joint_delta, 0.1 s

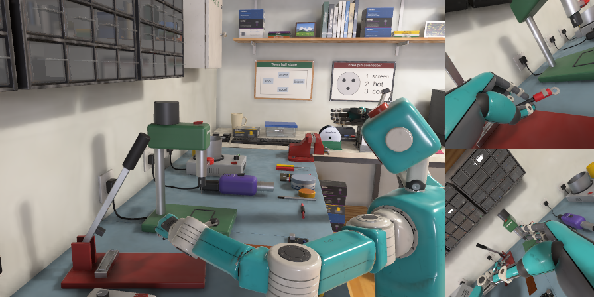R joints 90 47 -15 108 -78 66 -75, 316 -93 341, -12 99 11, 98 13 -11, 63, tips 10 -8 81, 14 69 82, 3 70 83, -8 70 80, -19 69 68. L joints 90 99 -80 86 137 -26 -24, 387 403 84, 57 -32 -75, -82 -24 -52, 3, tips 11 -19 82, 11 -35 82, 4 -29 44, -6 -27 40, -14 -27 36. Torso joints 232. Camera -302 754 455, 80 -56 -22, -57 -82 1

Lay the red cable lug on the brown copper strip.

L517482498488549408439497t500493499i501505498m500500500r500500499l500500499
